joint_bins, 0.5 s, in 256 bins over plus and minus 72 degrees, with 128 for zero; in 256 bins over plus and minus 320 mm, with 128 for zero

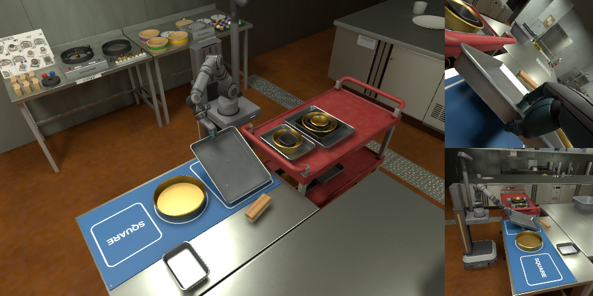R joints 78 19 22 92 40 53 -80, 394 -347 952, 14 1 -99, 99 2 14, 0, tips 12 29 105, 17 41 101, 2 42 98. Torso joints 436. Base. Camera 1476 -1020 1990, -63 42 -66, 59 81 -5

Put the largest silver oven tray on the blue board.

127 136 128 134 120 119 125 0 128 128 128 128 128 128 128 128 128 128 128 128 128
